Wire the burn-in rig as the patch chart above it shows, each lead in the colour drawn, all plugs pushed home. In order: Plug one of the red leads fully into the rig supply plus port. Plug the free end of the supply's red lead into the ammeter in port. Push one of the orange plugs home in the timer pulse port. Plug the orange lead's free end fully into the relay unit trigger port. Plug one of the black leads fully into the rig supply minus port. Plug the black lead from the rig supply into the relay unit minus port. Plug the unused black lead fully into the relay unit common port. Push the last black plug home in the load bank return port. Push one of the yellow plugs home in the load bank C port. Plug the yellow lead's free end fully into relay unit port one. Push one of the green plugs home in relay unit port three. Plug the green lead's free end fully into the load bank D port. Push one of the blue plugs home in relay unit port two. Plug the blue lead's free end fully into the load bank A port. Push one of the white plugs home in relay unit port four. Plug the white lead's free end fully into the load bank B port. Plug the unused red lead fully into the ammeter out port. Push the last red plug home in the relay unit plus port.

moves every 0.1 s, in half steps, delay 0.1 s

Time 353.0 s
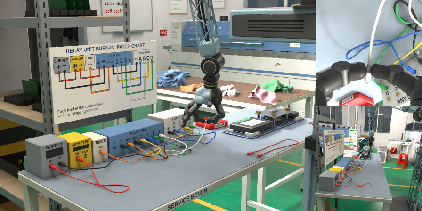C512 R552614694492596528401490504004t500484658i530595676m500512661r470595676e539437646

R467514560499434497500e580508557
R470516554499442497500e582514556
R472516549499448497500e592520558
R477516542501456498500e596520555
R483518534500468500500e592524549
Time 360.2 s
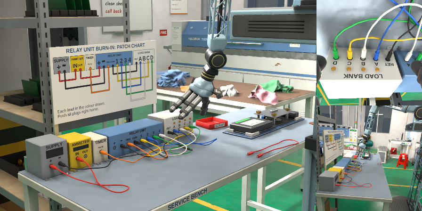C512 R539610715466592518435491424139t500418676i530625657m500580679r470625657e572438665

R478532521t500507500m500490500
R487518510t500506500m500490500
R495508507t500507500m500489500
Rt500507500m500489500
Rt500508500m500489500
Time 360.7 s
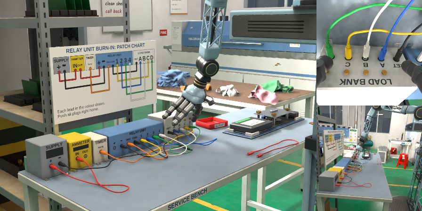C512 R533618722466592518435491424112t500428676i530625657m500563678r470625657e569448667

Rt500508500m500489500
Rt500509500m500488500
Rt500509499m500488500
Rt500509499m500488500
Rt500509500m500489500
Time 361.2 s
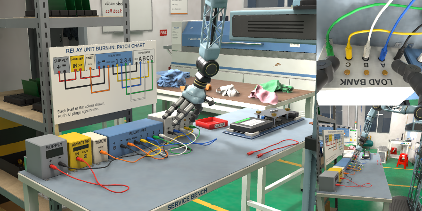C512 R533618722466592518435491424083t500440676i530625657m500546678r470625657e570448667

Rt500509500m500489500
Rt500510500m500488500
Rt500511500m500488500
Rt500512500m500488500
Rt500512500m500489500
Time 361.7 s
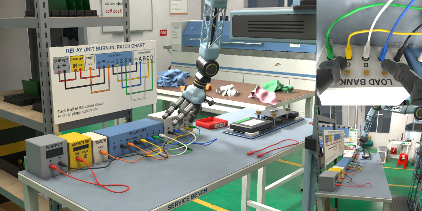C512 R533618722466592518435491424052t500453676i530625657m500529678r470625657e570448667

Rt500512500m500495500
Rt500512500m500496500
Rt500512500
Rt500512500
Rt500501500m500497499
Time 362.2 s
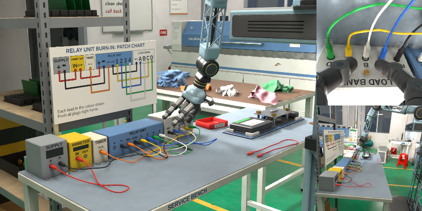C512 R533618722466592518435491424025t500470676i530625657m500518678r470625657e570448667

Rt500505498i500497502m500488496r500498502
Rt500502500i500499500m500501500r500500499
Rt500504500i500501499m500503501r500500499
Rt500503501m500506502
Rt500501500m500499500
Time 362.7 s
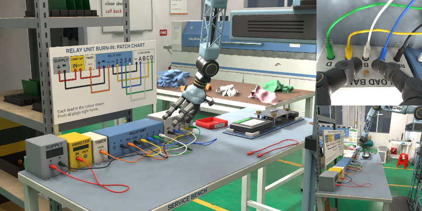C512 R533618722466592518435491424015t500477675i530624658m500515677r470621660e570448667

Rt500506498i500495504m500488496r500502498
Rt500501500i500499500m500501500r500505495
Rt500501500i500501499r500503497
Ri500503498r500503497
Rt500500501
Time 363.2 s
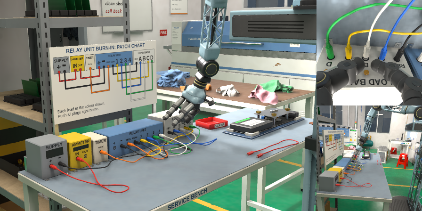C512 R533618722466592518435491424011t500480675i530623658m500514677r470618662e570448667

Rr500503497
R501502498r500504496
R502508496r500505496
R504518495r500506495
R504528495r500505496
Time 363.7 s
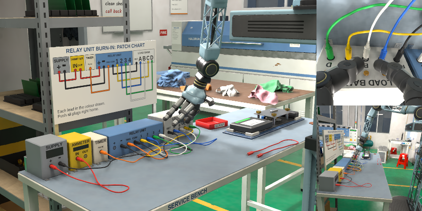C512 R533618721466592518435491424014t500480676i530625657m500517678r470616664e570448667

R504534495r500505496
R502534496r500505496
R501528498r500505496
R498524499
R498516504
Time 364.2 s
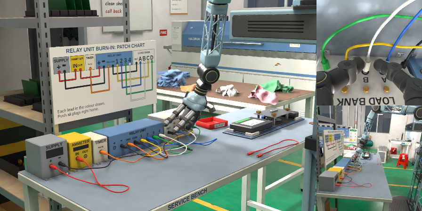C512 R534626720466592518435491424014t500480676i530625657m500517678r470623659e570455668

R497510501r500502498
R499504502
hold
hold
Rt500502500m500500501r500502498
Rt500505500m500496501
